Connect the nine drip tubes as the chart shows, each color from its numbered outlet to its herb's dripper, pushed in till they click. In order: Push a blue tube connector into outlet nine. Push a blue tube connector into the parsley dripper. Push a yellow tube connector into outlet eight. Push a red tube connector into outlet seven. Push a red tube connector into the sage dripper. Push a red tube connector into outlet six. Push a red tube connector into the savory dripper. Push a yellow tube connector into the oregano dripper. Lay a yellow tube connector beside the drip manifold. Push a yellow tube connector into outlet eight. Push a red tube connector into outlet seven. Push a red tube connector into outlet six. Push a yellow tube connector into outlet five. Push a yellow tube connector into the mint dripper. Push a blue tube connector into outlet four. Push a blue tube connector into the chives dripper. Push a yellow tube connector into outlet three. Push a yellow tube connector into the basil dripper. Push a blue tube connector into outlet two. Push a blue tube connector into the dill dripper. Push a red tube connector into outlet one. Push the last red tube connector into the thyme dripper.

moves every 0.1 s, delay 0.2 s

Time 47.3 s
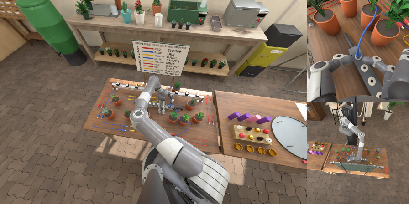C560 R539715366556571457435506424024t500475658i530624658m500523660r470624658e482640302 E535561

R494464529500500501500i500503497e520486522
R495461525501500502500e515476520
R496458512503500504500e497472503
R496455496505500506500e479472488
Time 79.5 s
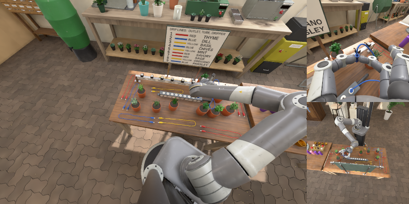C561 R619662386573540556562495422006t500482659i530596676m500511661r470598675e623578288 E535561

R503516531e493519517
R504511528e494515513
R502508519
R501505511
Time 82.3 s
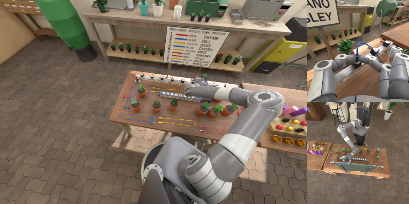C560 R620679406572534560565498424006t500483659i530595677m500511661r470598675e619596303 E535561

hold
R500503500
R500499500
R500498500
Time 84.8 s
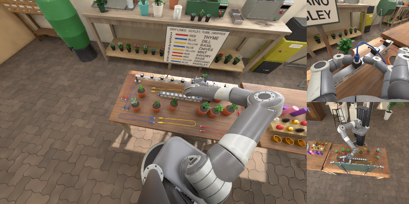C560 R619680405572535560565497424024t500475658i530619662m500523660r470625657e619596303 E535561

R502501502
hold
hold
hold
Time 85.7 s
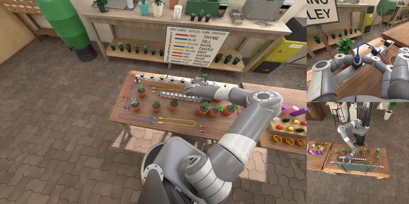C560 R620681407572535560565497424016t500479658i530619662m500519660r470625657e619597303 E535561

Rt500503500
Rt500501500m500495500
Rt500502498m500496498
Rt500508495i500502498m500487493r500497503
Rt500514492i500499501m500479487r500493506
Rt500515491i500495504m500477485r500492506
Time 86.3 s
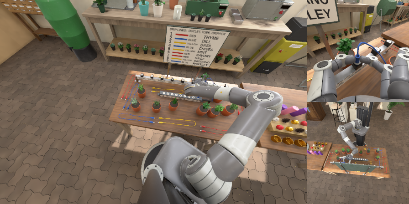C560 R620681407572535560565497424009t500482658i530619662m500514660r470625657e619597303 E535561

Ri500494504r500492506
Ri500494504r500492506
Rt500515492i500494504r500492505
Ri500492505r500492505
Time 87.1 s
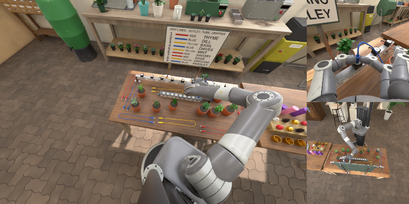C560 R620681407572535560565497424007t500483657i530605672m500513660r470607670e619597303 E535561

hold
Ri500497501r500497501
hold
R500502500i500497501r500498500
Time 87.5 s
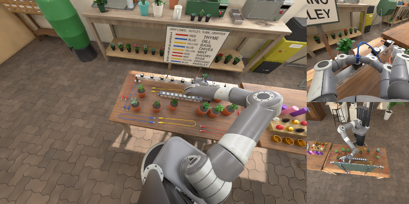C560 R620681407572535560565497424007t500483658i530599674m500513660r470597675e619597303 E535561

R500504500i500496502r500498501e502504499
R500507500e502507500
R500509500
R500509500
R500509500499500501500
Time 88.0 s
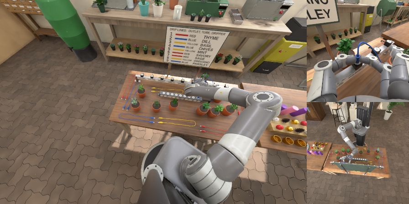C560 R620681407572535560565498424007t500484658i530596676m500513660r470596676e619598303 E535561

R500506500
R500503500
R500502500
hold
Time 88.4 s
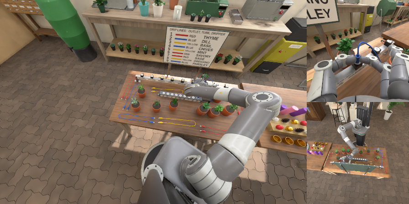C560 R620681407572535560565498424007t500484657i530595677m500513660r470595676e619598303 E535561

hold
Rt500514492i500501499m500477486r500501499
Rt500507496i500511494m500487492r500511494
R500502500t500497499i500517491m500501498r500521487
Rt500492500i500522487m500509500r500522486
Rt500491500i500518488m500510500r500516489
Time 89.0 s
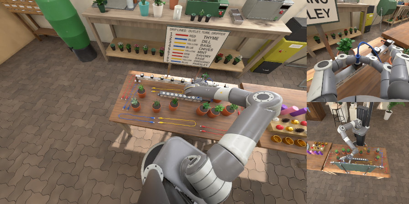C560 R620681407572535560565498424007t500483658i530600674m500513660r470600673e619598303 E535561

Rt500492501i500511491m500510501r500510492
Rt500497501i500506494m500504501r500507494
Ri500505496m500500501r500505496
R499499499m500499500
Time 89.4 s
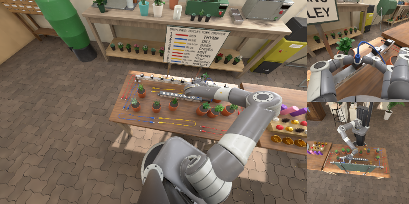C560 R620682407572535560565497424024t500476657i530620662m500522660r470620661e619598303 E535561

R496498496
R490495493i500505496
R482491491
R472487490i500502498
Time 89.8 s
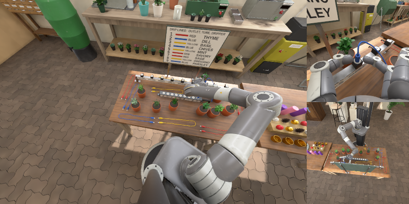C561 R619682406572536560565497424025t500475658i530622660m500523660r470625657e619598303 E535561

R463482491e491493507
R457480492
R455479491499501501500
R455479489496503504500
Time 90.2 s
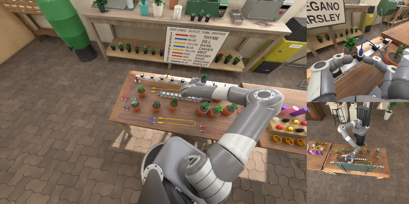C560 R608676402571536560565498424025t500475658i530624657m500523660r470625657e617594304 E535561

R460480483493506507500e483481508
R464481477491507509500e484478504
R467483473490508511500e485475501
R468483472489510512500e485473499
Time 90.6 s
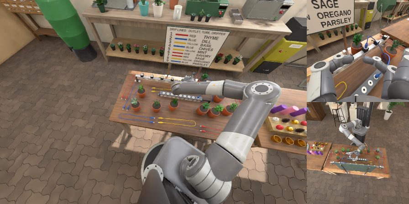C561 R589667396571543556562497422025t500475658i530625657m500523660r470625657e610587308 E535561

R468483472489510513500e485474498
R468485472489509514500e486476497
R469489471489510514500e489480497
R468493471490510514500e490484498
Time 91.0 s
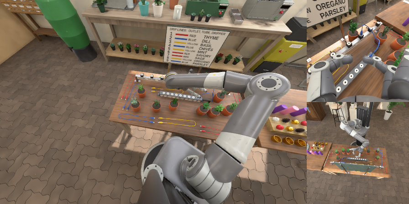C561 R575660384568562539553496415025t500475658i530625657m500523660r470625657e604576308 E535561

R467497471490510514500e492488498
R468498471491510514500e494490497
R468499471491510515500e498493496
R468499470492509516500e501495496
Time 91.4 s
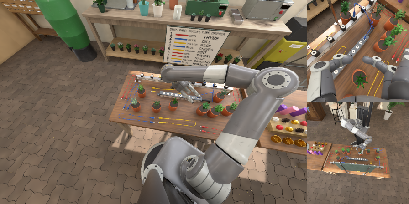C560 R559657369555581518541493409025t500475658i530625657m500523660r470625657e599568306 E535561

R469500470492509515500e505498496
R470504472492510516500e508504497
R473512475493510516500e513513499
R477521478494510516500e518521500
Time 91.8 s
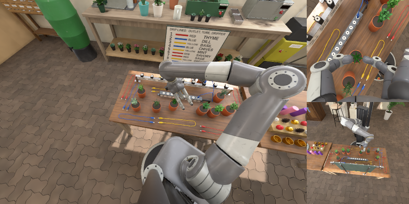C560 R546657357540591504532491406025t500475658i530625657m500523660r470625657e599566305 E535561

R480529480494510516500e521530502
R482534482494510516500e525537501
R483536483495510517500e527542498
R484536483496510517500e528545495
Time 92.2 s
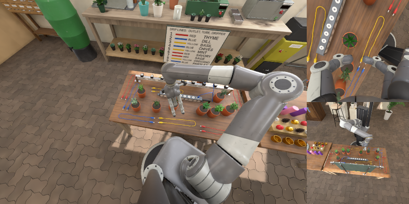C560 R535666347518598492520488403025t500475658i530625657m500523660r470625657e606574305 E535561

R484536482497510516500e528548492
R483537482498510516500e529550487
R483537482498510517500e527552483
R484536483498510516500e524554481
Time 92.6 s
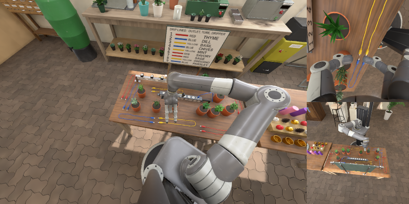C560 R527682339493599484508485401025t500475658i530625657m500523660r470625657e617593304 E535561

R486534485499509514500
R489530488500507512500
R493522492500504508500e509534485
R496513496500502504500
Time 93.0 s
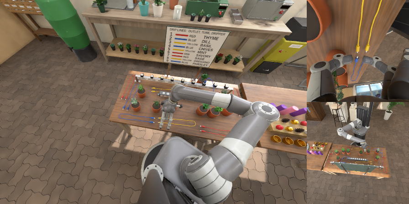C560 R519699331467593485497482402025t500475658i530625657m500523660r470625657e628619294 E535561

hold
R500501499
R500500500
hold
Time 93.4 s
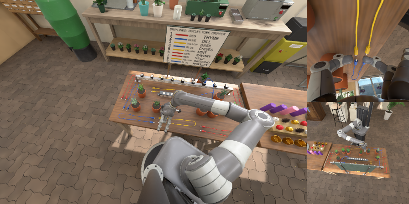C561 R517704329462591485495482402025t500475658i530625657m500523660r470625657e629624292 E535561

hold
R501504500
R501509500
R501514501
R501515501e500513498
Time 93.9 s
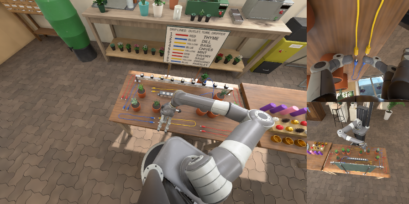C560 R518705330462591486495482402025t500475658i530625657m500523660r470625657e629625292 E535561

R501511500
R501506500
hold
hold
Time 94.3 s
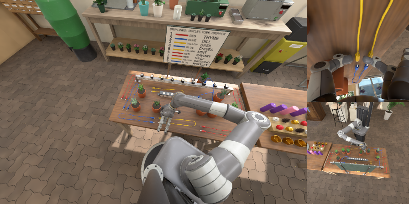C561 R518710330462591485495482402025t500475658i530625657m500523660r470625657e629628292 E535561

hold
Rt500505500m500495500
hold
Rm500495500
Rt500504500m500495500
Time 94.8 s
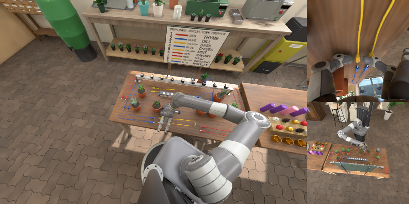C560 R518711330462591486495482402021t500477658i530625657m500521660r470625657e629628292 E535561

Rm500495500
Rt500503500m500495500
Rt500504499m500495500
Rt500504499m500495500
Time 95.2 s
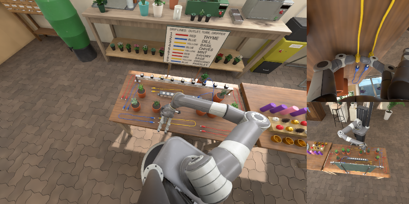C560 R518711330462591486495482402011t500481658i530625657m500515660r470625657e629628292 E535561

Rt500501500m500499500
Rt500504497i500497502m500491495r500497503
Rt500510493i500493506m500483488r500493506
Rt500514490i500493506m500476483r500493506
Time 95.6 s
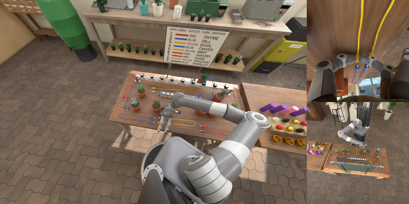C560 R518710330462591486495482402007t500483659i530624657m500513661r470624657e629628292 E535561

R500499500i500492506m500477484r500492506
R500496500t500516491i500492506m500476484r500492506
R500489500500500499500i500492506r500492506
R502480500500500497500t500516490i500492505r500492505e499481505
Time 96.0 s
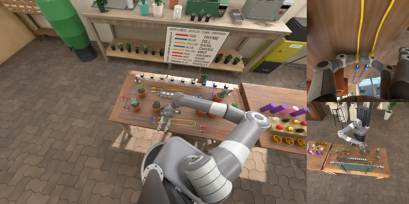C561 R518710330462591486495482402006t500483658i530614665m500512660r470615665e629628292 E535561

R505469502501499493500i500492505m500476484r500492505e496466510
R508458502500498489500i500492505r500492505
R510452503500498485500i500492505r500492505e481432519
R511449504500498483500i500493504r500493504e474429517
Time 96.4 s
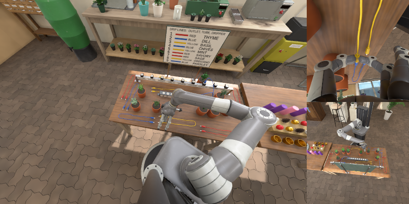C560 R520699330469594486494484402006t500483659i530606671m500512660r470606670e628619294 E535561

R513449504500497482500e470429512
R515451504500497481500e467433507
R521460506500497481500e467443503
R529472508499498481500i500498500r500498501e473454499
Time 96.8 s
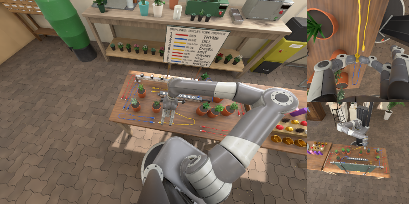C560 R526678332494599487494486401006t500483659i530599675m500512660r470599675e619589300 E535561

R538484510499498481500e478465497
R546494511500498481500i500498501e483475497
R549499515500498480500i500498501e484482501
R548500519500498480500e482487506
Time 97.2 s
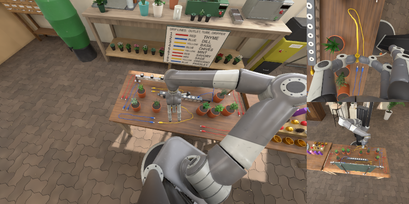C560 R541667335521597487493488401006t500483659i530596675m500512660r470598676e608569299 E535561

R543501526500498481500e480493511
R540501532500498481500e477498516
R538501536500498480500e475503520
R536501538501498480500e475507522
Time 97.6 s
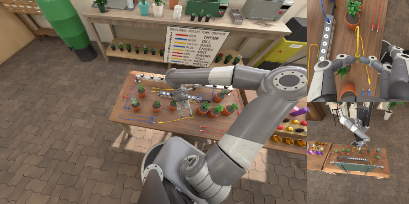C560 R563667347550585487493490401006t500483659i530595676m500512660r470597676e599564303 E535561

R536503539501498480500e476512523
R536505538501499480500e477517524
R533512535501498480500e478524526
R528522531501498481500e477530527
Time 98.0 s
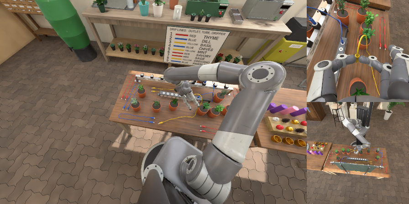C560 R577668361570570488492491401006t500483659i530595676m500512660r470597676e591566310 E535561

R523533525501498481500e476539528
R519541521501498482500e475547528
R514542515501498485500e478546523
R510537510501498489500e483539516
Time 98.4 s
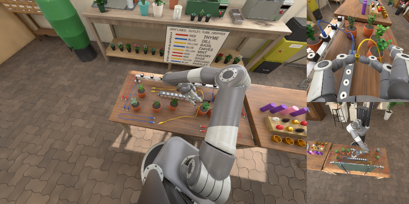C561 R590680374588545489491494401006t500483659i530595676m500512660r470597676e579585325 E535561

R506528505501498494500e491528509
R503517502e496517505
R501509500e501507501
Re501504500
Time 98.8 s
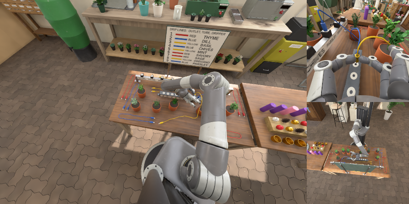C561 R593692377593536491492495400006t500483659i530595676m500512660r470597676e574597329 E535561

R501501500500500500500
hold
hold
hold
